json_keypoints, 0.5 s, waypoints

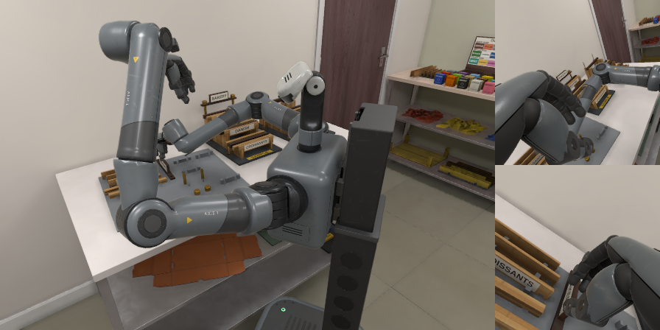R 700 -114 129, 27 -11 -96, 80 -53 28, 19, tips 17 29 124, 25 64 125, 6 64 125, -14 64 121. L 344 138 496, -20 -34 -92, -37 89 -25, 29, tips 17 -24 123, 26 -70 125, 6 -70 124, -15 -70 121. Base. Camera -149 808 728, 38 -79 -48, -91 -42 -3
{"right": {"points": [668.5, -101.3, 244.4, 684.8, -103.8, 124.0, 715.8, -124.2, 134.8], "thumb": [17.1, 29.3, 123.7], "index": [25.1, 64.5, 124.7], "middle": [5.6, 64.5, 124.9], "ring": [-14.1, 64.0, 121.1]}, "left": {"points": [368.1, 178.9, 606.2, 334.9, 160.0, 489.8, 353.3, 116.0, 502.1], "thumb": [16.8, -23.8, 123.3], "index": [25.6, -69.7, 124.8], "middle": [5.6, -69.7, 124.3], "ring": [-14.7, -70.3, 120.9]}, "base": [0.0, 0.0, 0.000]}

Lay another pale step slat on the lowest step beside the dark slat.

{"right": {"points": [715.7, -3.7, 196.5, 730.4, -5.3, 75.8, 761.2, -26.7, 86.1], "thumb": [17.1, 29.5, 123.8], "index": [25.0, 64.5, 124.7], "ring": [-13.9, 64.1, 121.0]}, "left": {"points": [368.0, 179.5, 606.1, 334.9, 160.3, 489.7, 353.2, 116.5, 502.1], "thumb": [16.8, -23.6, 123.3], "index": [25.2, -69.0, 124.8], "ring": [-14.3, -70.7, 120.9]}}
